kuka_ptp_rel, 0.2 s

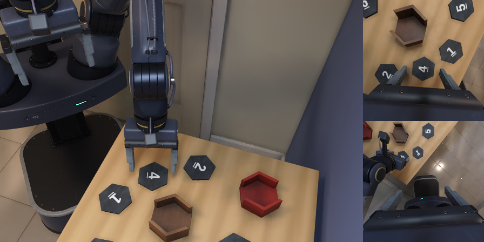R joints -40 36 3 53 -17 105 40, 445 17 304, 0 0 -100, 0 -100 0, 110. L joints -6 35 4 89 -24 47 -6, 557 145 47, 21 -11 -97, -47 -89 0, 85. Torso joints 397. Camera 973 -2 714, -58 31 -76, 45 89 2

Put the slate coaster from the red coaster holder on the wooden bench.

R: PTP_REL {A1 0.02, A2 0.02, A3 -0.01, A4 -0.06, A5 0.00, A6 0.04, A7 -0.02}
L: PTP_REL {A1 -0.94, A2 -2.66, A3 1.21, A4 -3.07, A5 0.95, A6 6.03, A7 -0.49}
